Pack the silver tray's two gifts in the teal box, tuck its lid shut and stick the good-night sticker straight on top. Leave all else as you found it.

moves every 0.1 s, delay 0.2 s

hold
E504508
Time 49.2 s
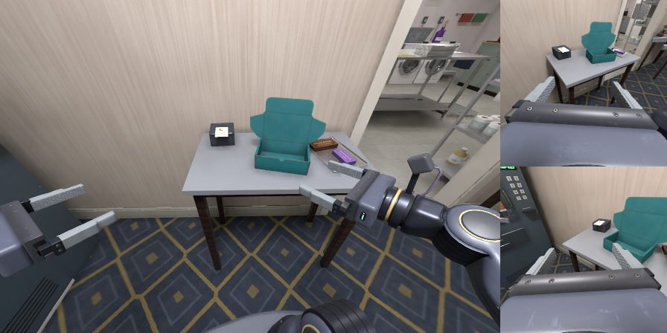C539 R538567328432516571572502569110e582568209 L427569310552525582584503446110e437545196 E483539

E512526
E520543
E520544
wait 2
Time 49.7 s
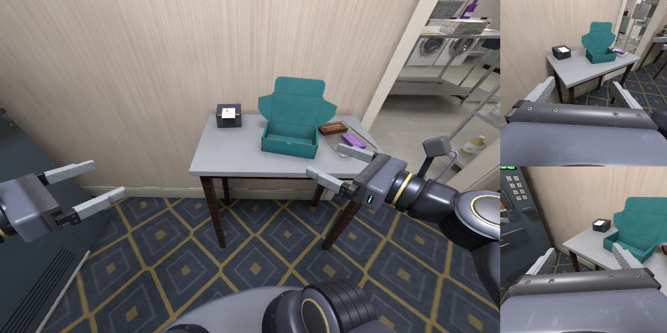C546 R544565328436516575576502565110e580566207 L431566315556525579581503442110e435543201 E487546

hold
hold
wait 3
R500499500 L500499500
R500497500e500497500 L500497500e500497500
R500493500e500493500 L500493500e500493500
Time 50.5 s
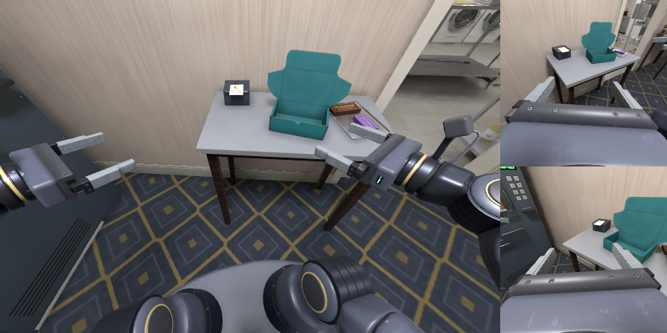C550 R547564327438516577578502563110e579565205 L434565319558525577579503439110e434541204 E488550

R500489501e500488500 L500489501e500488500
R500485501e500485500 L500485501e500484500
R500481500e500481500 L500481500e500481500
R500478500e500479500 L500478500e500480500
R500475500e499478501 L500475500e500479500
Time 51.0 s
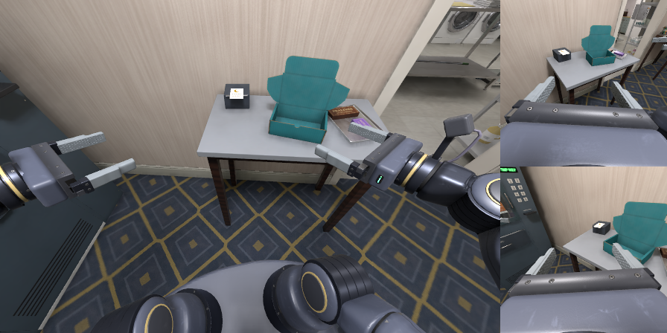C550 R547564327438516577578502563110e579566205 L434565319558525577579503439110e434542204 E488550

R500474501e499477501 L500474500e500479500
R500478501e500479500 L500478500e500479500
R500479500e500479500 L500478501e500479500
R500479500e500479500 L500479501e500479500
R500478500e500479500 L500479500e500479500
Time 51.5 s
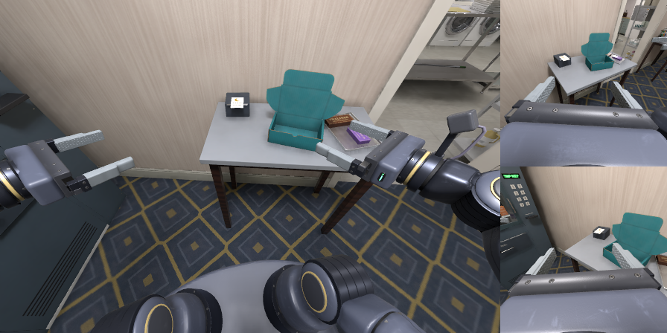C550 R547562327438516577578502563110e579564205 L434563319558525577579503439110e434541204 E488550

R500479500e500479500 L500479500e500479500
R500480500e500480500 L499480500e500479500
R500480501e500480500 L500480500e500480500
R500479501e500479500 L500480501e500479500
R500480500e500480500 L500479501e500480500
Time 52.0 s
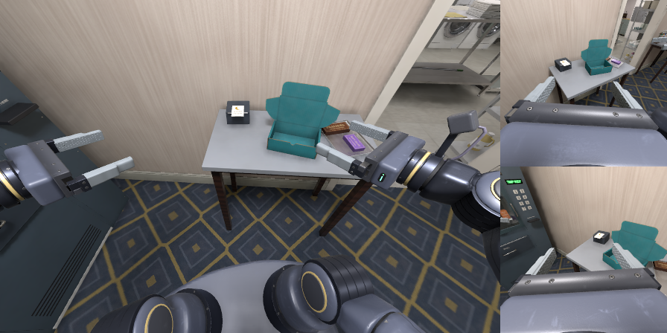C550 R547562327438516577578502563110e579564205 L434563319559525577579503439110e434541204 E488550

R500480500e500480500 L500479500e500480500
R500480500e500480500 L500480500e500480500
R500481501e501480500 L500481500e500480500
R500480501e500480500 L500480501e500480500
R500480500e500480500 L500480501e500480500
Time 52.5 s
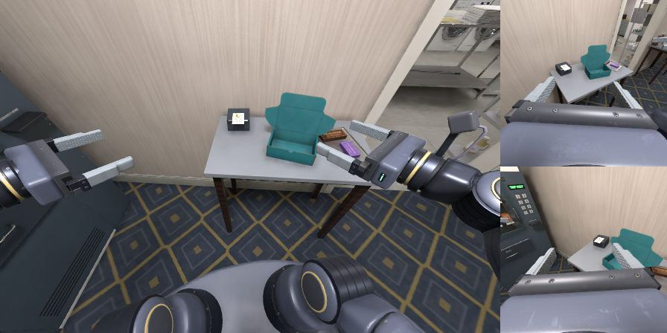C550 R547562327438516577578502563110e579565205 L434563319558525577579503439110e434542204 E488550

R500480500e500480500 L500480500e500480500
R500481500e501480500 L500481500e500480500
R500480501e501480500 L500480500e500479500
R500478501e500479500 L500478501e500479500
R500479500e499480500 L500480500e500480500
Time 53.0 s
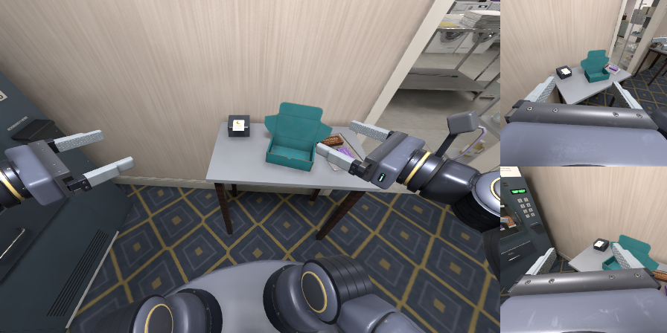C550 R547562327438516577578502563110e579564205 L434564319558525577579503439110e434541204 E488550

R500479500e500480500 L500480500e500480500
R500480500e500480500 L500480500e500480500
R500480501e500480500 L500479501e500480500
R500481501e500480500 L500480501e500480500
R500482500e500481500 L499482500e500480500
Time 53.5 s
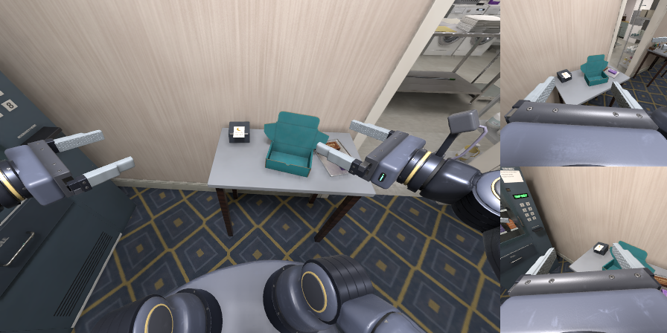C550 R547562327438516577578502563110e579565205 L434563319558525577579503439110e434542204 E488550

R500482500e501481499 L499483500e500480500
R500485500e502482499 L500485500e499480500
R500489501e502485500 L501489501e499484500
R500493501e501491500 L500493501e500491501
R499496500 L500496501
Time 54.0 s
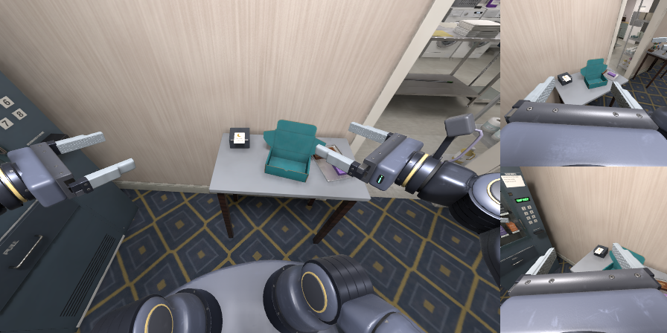C550 R547564327438516577578502563110e579566205 L434565319558525577579503439110e434542204 E488550

hold
R500499500 L500499500
hold
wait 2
B505497497
B514490491
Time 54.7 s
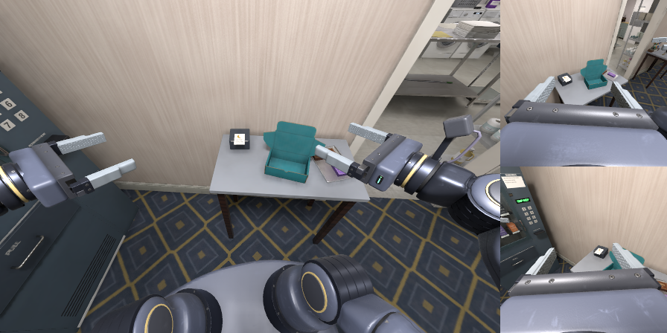C550 R547564327438516577578502563110e579565205 L434565319558525577579503439110e434541204 E488550

B524483485
B533476479
B541470473
B546466470
B549464468
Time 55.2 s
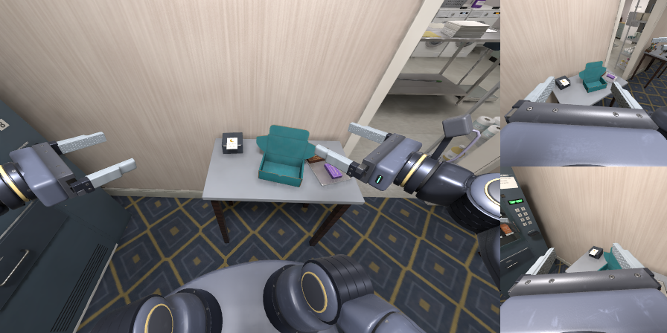C550 R547564328438516577578502563110e580565206 L434565319558524577579503439110e434541205 E488550

B550463467
B549464468
B545467471
B539471474
B532477479
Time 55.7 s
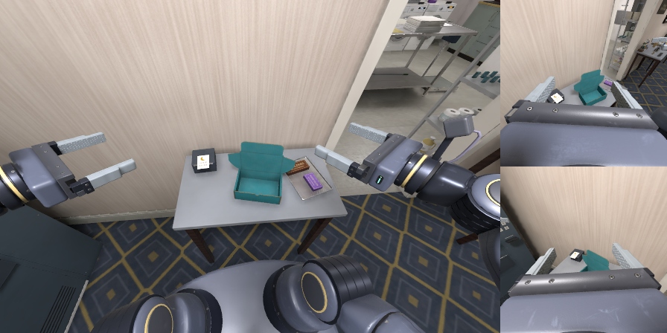C550 R547564327438516577578502563110e579565205 L434565319558525577579503439110e434541203 E488550

B524484485
B514490491
hold
hold
hold
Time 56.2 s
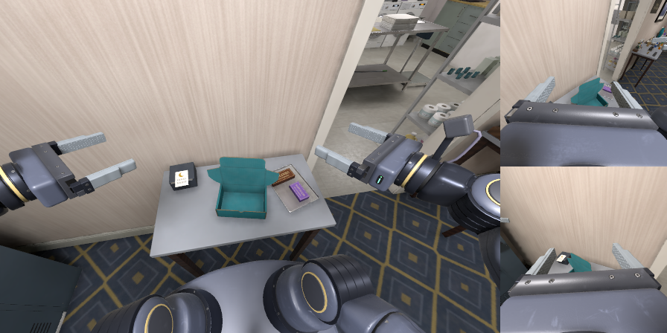C550 R547564327438516577578502563110e579565204 L434565318558525577579503439110e434541203 E488550

hold
hold
hold
hold
hold
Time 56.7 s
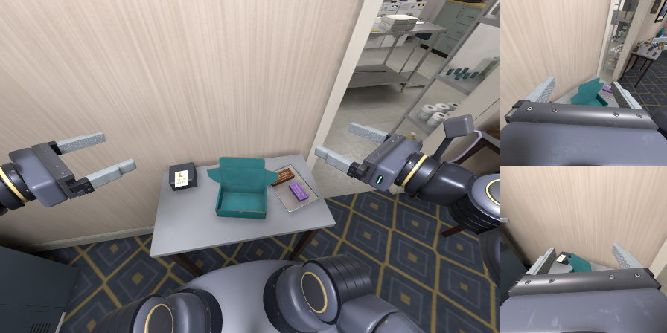C550 R547564327438516577578502563110e579565205 L434565319558525577579503439110e434541204 E488550

hold
R500500502500500499500
R500500504500499497500
R500500507499499496500
R501500509499499495500
R501500511499499493500e497484513
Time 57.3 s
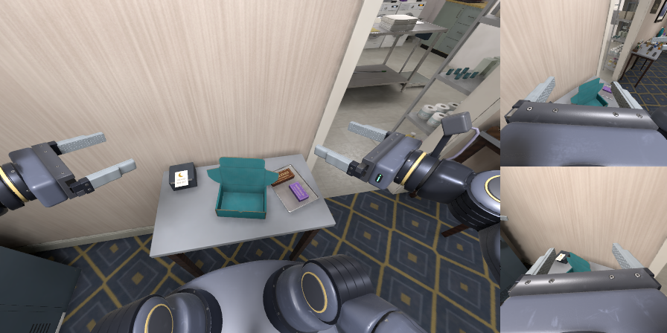C550 R547564328438518576577500563110e580564206 L434565319558525577579503439110e434541204 E488550

R500501514499498492500e496481516
R500502516498497491500e497480520
R500503518498496490500e498480523
R500504521498496489500e498478526
R499506523498495488500e498477530
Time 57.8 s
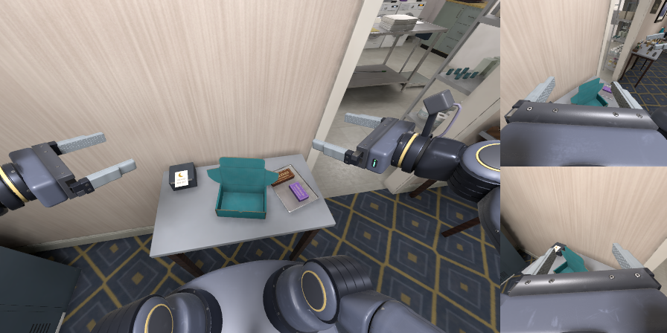C550 R547564336438529573574490567110e579555214 L434565319558525577579503439110e434541204 E488550

R499507525497494487500e498477533
R499510527497494487500e497478537
R499512529497493487500e497479541
R499514531496491486500e497481545
R499517532496490486500e498484549
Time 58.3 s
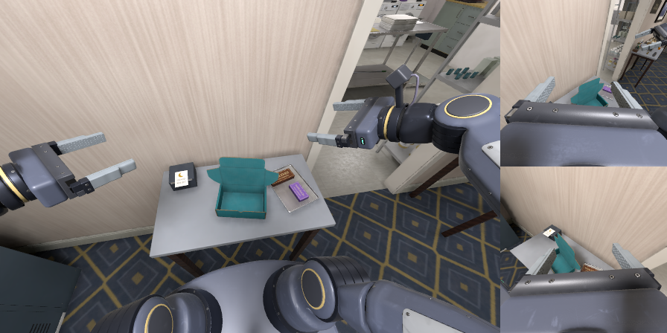C550 R546569349440547564562477575110e577543231 L434565319558525577579503439110e434541204 E488550

R498521533496490487500e498487551
R498524533496489488500e498490552
R498528533495488489500
R499531533495488489500
R499534533495487490500
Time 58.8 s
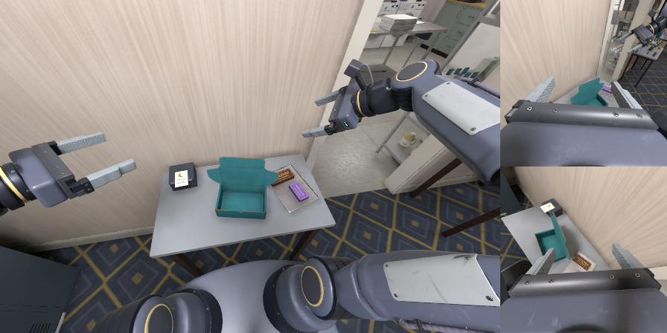C550 R545580367443567548539471587110e576534258 L434565319558525577579503439110e434541203 E488550

R499537531495487492500
R499541529494487493500e502514555
R499542526495487494500e504518552
R500545524495487494500e503522552
R499546521495487496500e502525549
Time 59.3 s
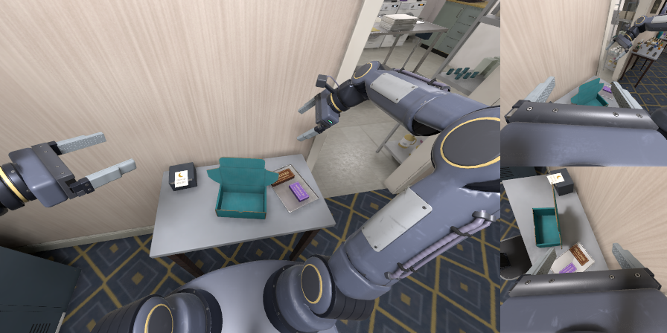C550 R544601384445580525511477597110e575537289 L434565319558525577579503439110e434541203 E488550

R499546518495487497500e502529546
R500549516495488498500e502532544
R500549513495489499500e502534539
R501548509495489500500e503536536
R500546506496490500500e502535531
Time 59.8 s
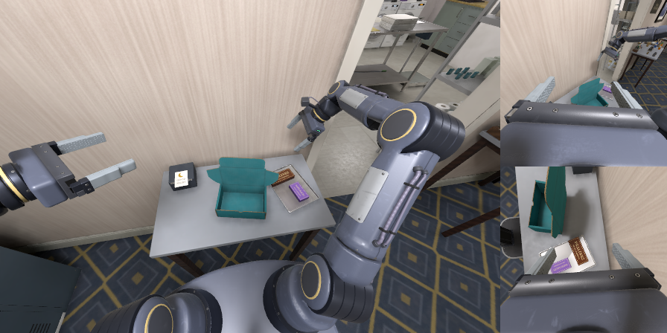C550 R544628395447585504485487598110e576552316 L434565318558525577579503439110e434541203 E488550

R500546504496491501500e502536528
R500542502496492502500e502535524
R500540500496492502500e502535521
R499537498497493501500e502533518
R500534497497494501500
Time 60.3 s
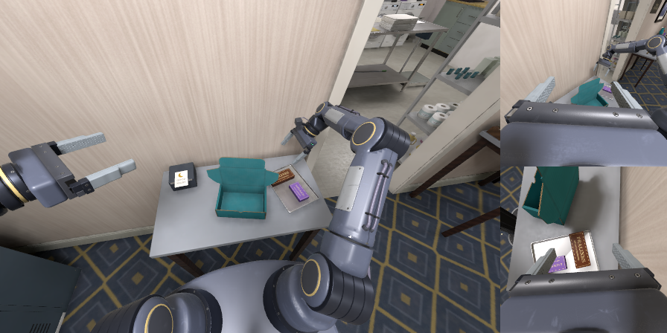C550 R544653398446583486468495594110e577572333 L434565318558525577579503439110e434541203 E488550

R500530496497495502500
R500527496497496502500
R500522496498497502500
R499518496499497502500
R499514496499498501500
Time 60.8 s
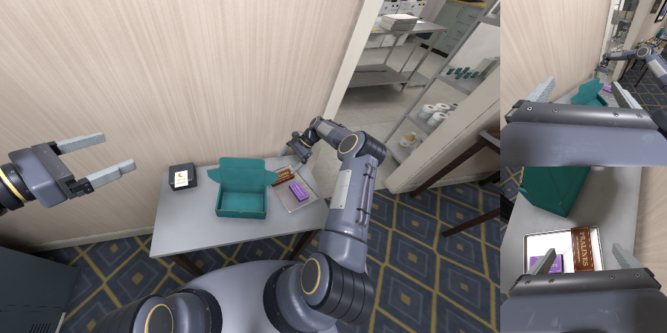C550 R544670397446580475458499591110e577588340 L434565318558525577579503439110e434541203 E488550

R499510497
R500505498500499500500
hold
R500499499
hold
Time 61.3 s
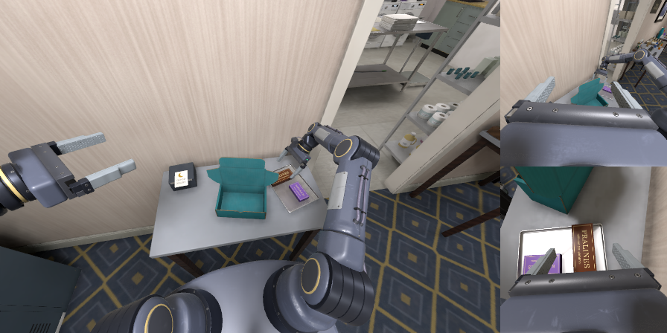C550 R544677396445579472455500589110e577594342 L434565318558525577579503439110e434541203 E488550

hold
hold
hold
R500498498
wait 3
R500499499500500500464
hold
hold
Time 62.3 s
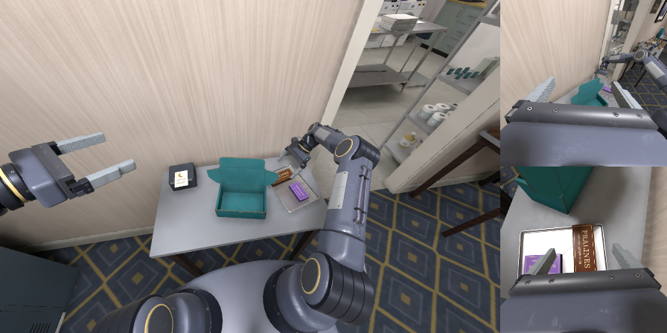C550 R544676395445579473455500589110e577594342 L434565318558525577579503439110e434541203 E488550

hold
hold
hold
R499505499
R496515497
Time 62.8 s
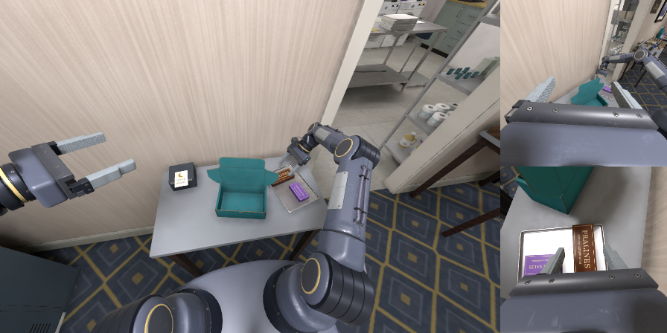C550 R544676395445579472455500589074e577594342 L434565318558525577579503439110e434541203 E488550

R495524496
R494528496500501500500e503519503
R495526496e502519504
R496520497
R496513498500500500500
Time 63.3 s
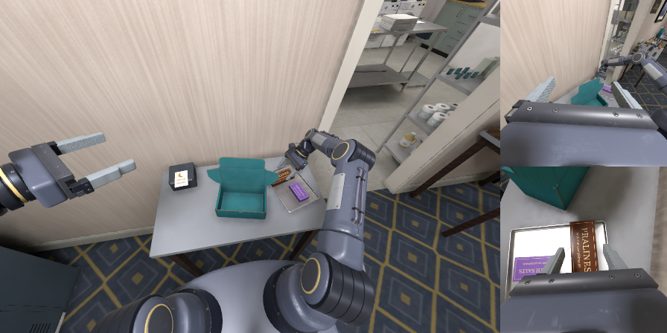C550 R542686394445579473456500590074e577600343 L434565318558525577579503439110e434541203 E488550

hold
hold
hold
R500499499500500500497
R500499499500500500496
